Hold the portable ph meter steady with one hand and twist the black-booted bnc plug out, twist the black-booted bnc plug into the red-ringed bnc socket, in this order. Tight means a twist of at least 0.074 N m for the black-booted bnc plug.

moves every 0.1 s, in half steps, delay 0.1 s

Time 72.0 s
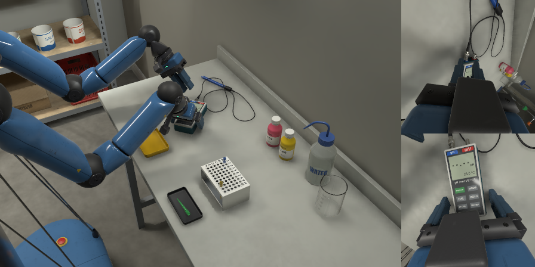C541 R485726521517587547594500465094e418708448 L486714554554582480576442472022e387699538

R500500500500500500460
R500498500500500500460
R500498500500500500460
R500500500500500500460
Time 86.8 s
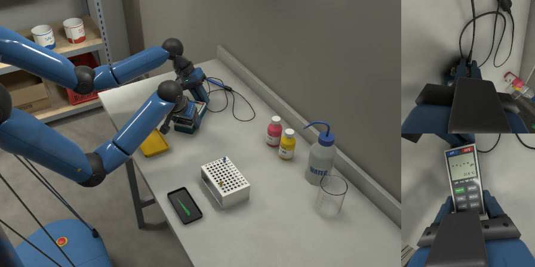C541 R485725521517587546594500466070e418708448 L501726548550585482579447470013e397692536

L500500500500500497500
hold
hold
hold
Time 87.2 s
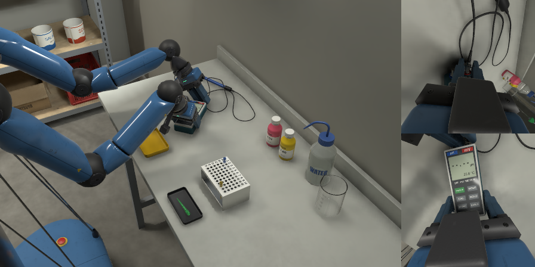C541 R485725521517587546594500466070e418708448 L501726548551584481579446470019e396692536

L500500500505500514500
L499502502514500538500
L500500500519500549500
L500498500516500542500
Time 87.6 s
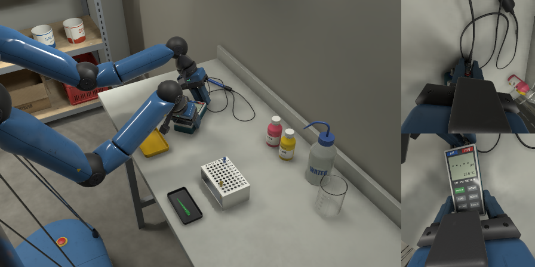C541 R485725521517587546594500465070e418708448 L501726549535593487587463467019e402686536

L498498499512500534500
L497498500510500530481
L497498500509500519500
hold
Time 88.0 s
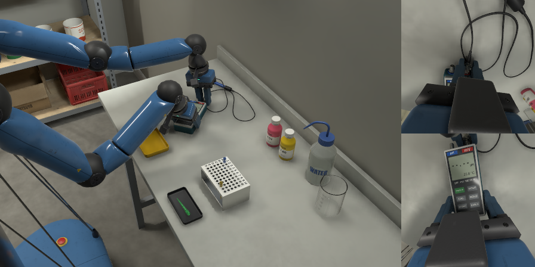C541 R485725521517587546594500465070e418708448 L500726549510599497593490465014e416663534

hold
L500502500498500499500
L500502500495500489500
L500502500491500476500
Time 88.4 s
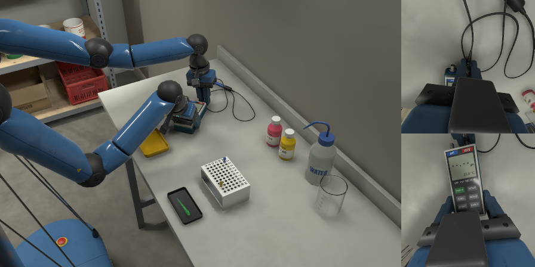C541 R485725520517587546594500465070e418708448 L500726549511599496593489465013e416663534

L500502500488500469500
L500502500486500465500
L501500498486500462500
L501500498486500465500
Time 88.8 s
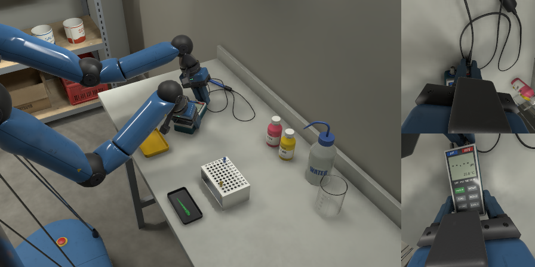C541 R485725520517587546594500466070e418708448 L500726548535593487587463468013e405682535

L501500498488500472514
L500500500493500482506
hold
hold
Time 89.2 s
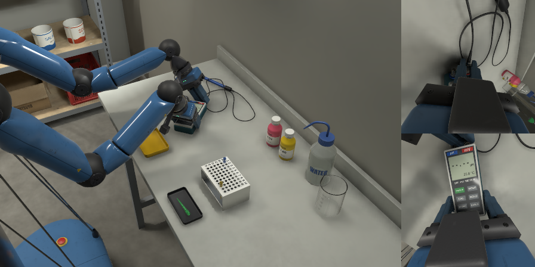C541 R485725520517587546594500466070e418708448 L501726548551584481579446471013e396692536

hold
hold
L500500500504500508500
L500502500512500531500
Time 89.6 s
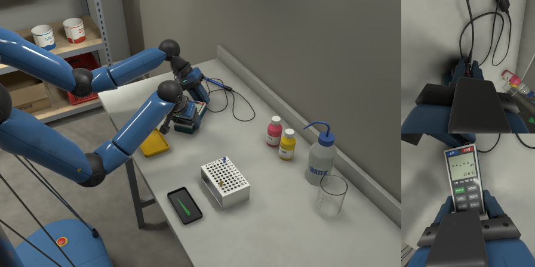C541 R485725520517587546594500465070e418708448 L500726548550585482579447471019e396692536

L500502500517500547500
L500498500517500545500
L498498499514500535500
L499498502512500531481
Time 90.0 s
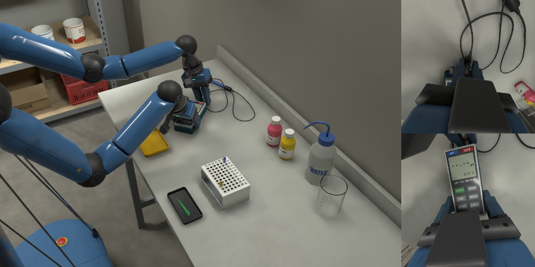C541 R485725520517587546594500465070e418708448 L500726548522597492591476466019e408678535

L499498502509500521500
L497496500505500511500
hold
L500500500
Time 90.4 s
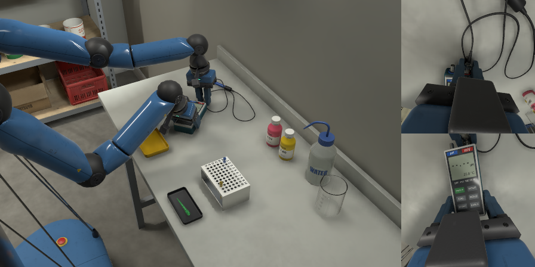C541 R485725520517587546594500465070e418708448 L500726549509600497593490465014e417663534

hold
hold
L500502500497500490500
L503502500493500480500
L500502500488500472500
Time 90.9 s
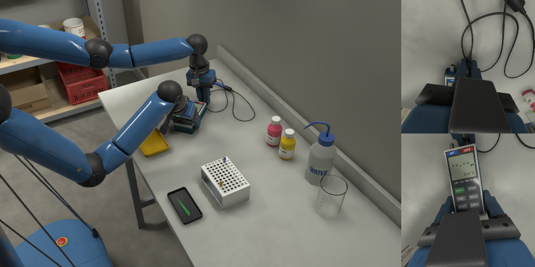C541 R485725520517587546594500465070e418708448 L500726549512599496593487465013e415666534

L500502500486500465500
L501502498486500462500
L501502498486500465500
L501500498486500468515
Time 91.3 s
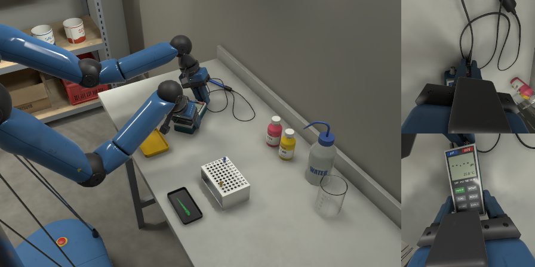C541 R485725520517587546594500465070e418708448 L501726548536592487586461468013e403685536

L500500500491500479506
hold
hold
hold
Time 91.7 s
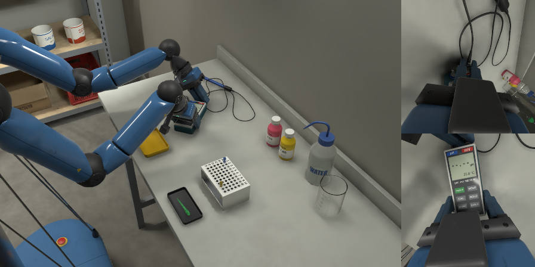C541 R485725520517587546594500466070e418708448 L501726548551584481579446471013e396692536

hold
L500500500500500503500
L500502500509500521500
L500502500519500546500
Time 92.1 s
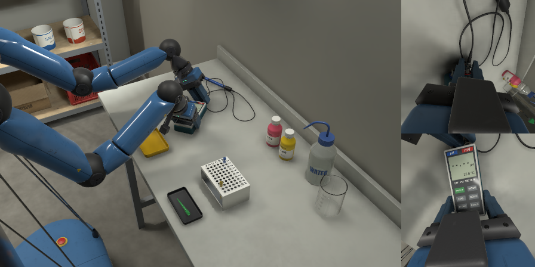C541 R485725520517587546594500465070e418708448 L500726549545588483582452469019e399689536

L500498500517500547500
L500498500514500538500
L499500502514500532500
L497496500511500525481
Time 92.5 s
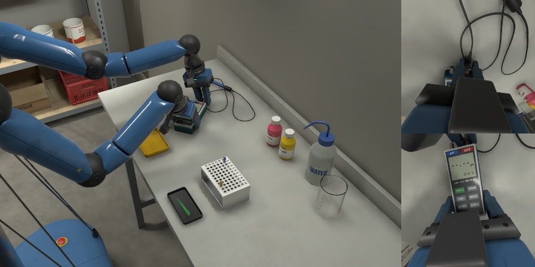C541 R485725521517587546594500465070e418708448 L501726549518598493592481466019e410675535

L497498500505500514500
hold
hold
hold
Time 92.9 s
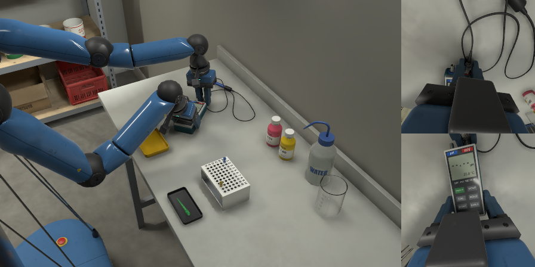C541 R485725521517587546594500465070e418708448 L500726549509600496593490465016e417663534

hold
L500500500499500494500
L501500498495500484500
L501500498489500475500
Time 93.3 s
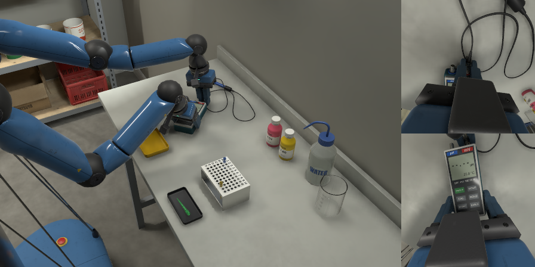C541 R485725520517587546594500465070e418708448 L500726549515599495593484465013e414669534

L500500500486500468500
L500500500486500462500
L501498498486500462500
L501498498487500463500
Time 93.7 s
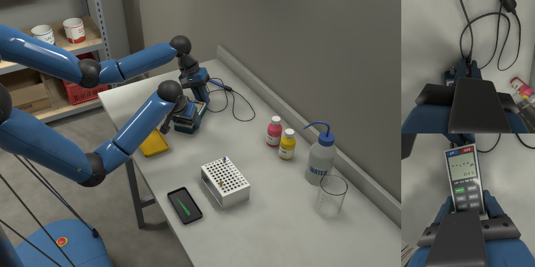C541 R485725520517587546594500466070e418708448 L500726549537592486586460468013e404683536

L502500501490500473500
L502500507
L504500508
hold
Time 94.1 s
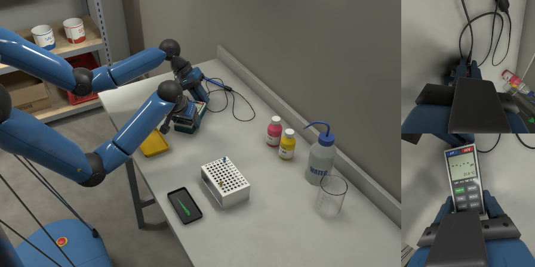C541 R485725521517587546594500465070e418708448 L501726549550584481579446470013e396692536

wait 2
L500500503
R498502499502500501524 L498500499500498500515
L498500499500500500509
hold
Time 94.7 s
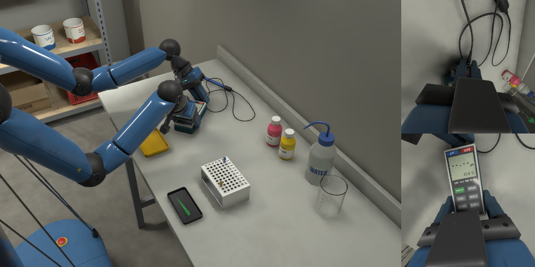C541 R485725521517587546594500465070e418708448 L501726549551584481579446471013e396692536

hold
hold
hold
R500496500 L498498499
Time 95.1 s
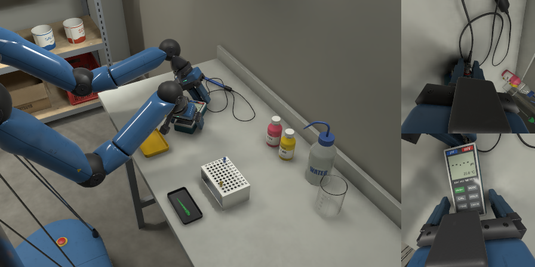C541 R485726521517587547594501465094e418708448 L501726549551584481579446470022e396692536

R500484497 L492488501
R498470493 L486476505
R496456492 L480462507
R495448489 L476452509
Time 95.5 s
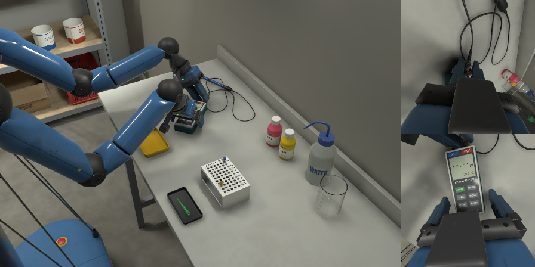C541 R485723520517587547594501465094e419707448 L499723549551584481579446470022e395693537

R495446489 L476450509
R496450492 L477454508
R498462493 L484464505
R499474494 L489476505
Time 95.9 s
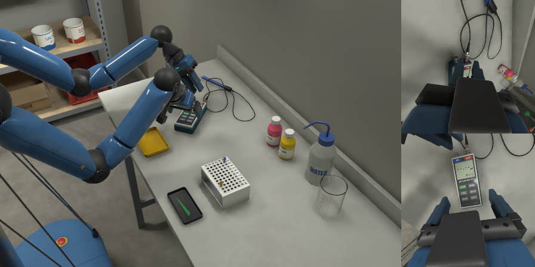C541 R484711518517587547594501465094e422705450 L494713551551584481579446470022e394694538

R500486497
hold
L498500499
hold
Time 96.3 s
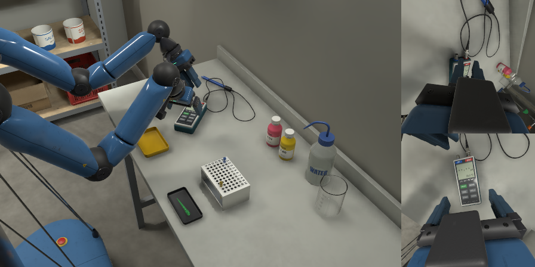C541 R484708517517587547594501465094e423704451 L493710551551584481579446470022e394693538

hold
hold
hold
hold
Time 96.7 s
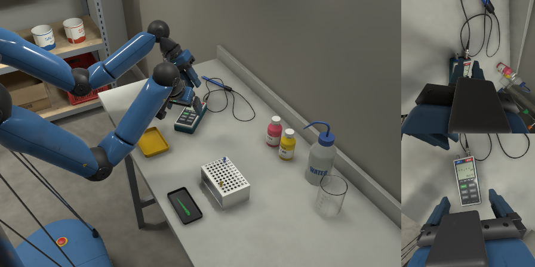C541 R484708517517587547594501465094e423704451 L492710551551584481579446470022e394693538

hold
hold
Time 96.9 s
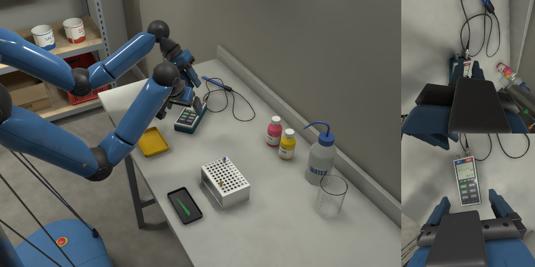C541 R484708517517587547594501465094e423704451 L492710551551584481579446470022e394693538

L500498500
done
